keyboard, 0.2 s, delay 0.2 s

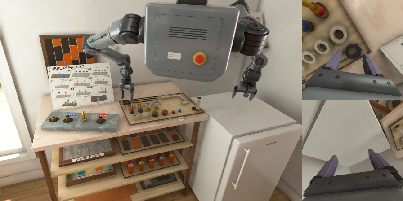R 594 578 1145, 11 88 46, -97 0 23, 94. L -149 715 1329, 0 100 0, -90 0 43, 65. Base. Camera 766, 2 48 88, 100 -4 0

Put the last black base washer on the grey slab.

L> a1 f12
